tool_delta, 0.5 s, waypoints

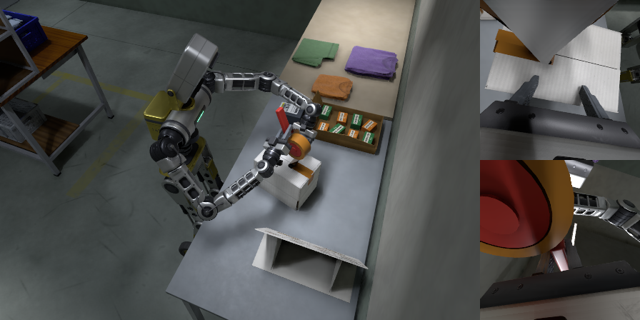R 160 1015 998, 50 -32 81, -68 43 59, 22. L 215 1202 1031, -36 83 -42, -76 0 65, 80. Base. Camera 1411, -3 77 63, 100 4 0

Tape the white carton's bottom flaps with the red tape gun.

R486574507495501489478 L492500510500498500501 B500500500
